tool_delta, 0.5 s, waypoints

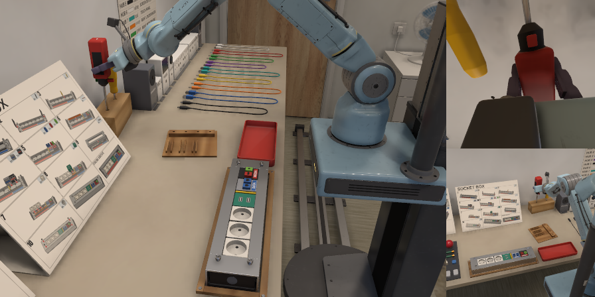R -345 353 1094, -92 40 3, -3 0 -100, 41. Base. Camera 1405, 0 50 87, 100 -1 0

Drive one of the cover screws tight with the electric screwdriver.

R468537465488500495490 B500500500
